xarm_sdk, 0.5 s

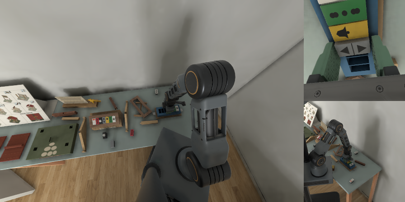R 352 213 61, 0 0 -100, -85 -53 0, 50. Base. Head 24 61. Camera 0 193 775, 45 20 -87, 40 -92 0
arm.set_servo_cartesian([351.6, 213.0, 61.2, 179.7, -0.1, -57.8])
arm.set_gripper_position(449)
base.move(0.0, 0.0, 0.0)
head.move(23.6, 60.6)

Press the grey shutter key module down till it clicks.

arm.set_servo_cartesian([352.4, 212.5, 79.5, 179.3, -0.1, -57.8])
base.move(0.1, 0.0, 0.0)
